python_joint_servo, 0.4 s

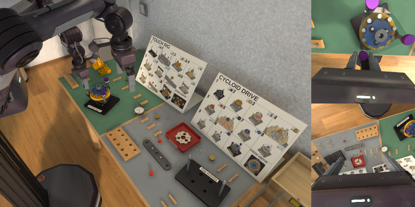R joints -31 146 46 95 -83 45 135, 485 -242 400, 0 0 -100, 0 100 0, 110. L joints 105 41 -115 123 -71 1 -3, 378 147 137, 0 0 -100, 12 -99 0, 31. Torso joints 782. Base. Camera 297 -854 869, 33 65 -68, 89 -45 0
right.servo_j([-0.549, 2.551, 0.807, 1.663, -1.451, 0.780, 2.364])
right.gripper.move(0.110)
left.servo_j([1.828, 0.712, -2.009, 2.144, -1.246, 0.021, -0.057])
left.gripper.move(0.031)
torso.move(0.782)
base.move(0.000, 0.000, 0.000)

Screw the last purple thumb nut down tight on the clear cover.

right.servo_j([-0.546, 2.554, 0.806, 1.658, -1.455, 0.785, 2.359])
left.servo_j([1.836, 0.710, -2.010, 2.149, -1.248, 0.026, 0.909])
torso.move(0.780)
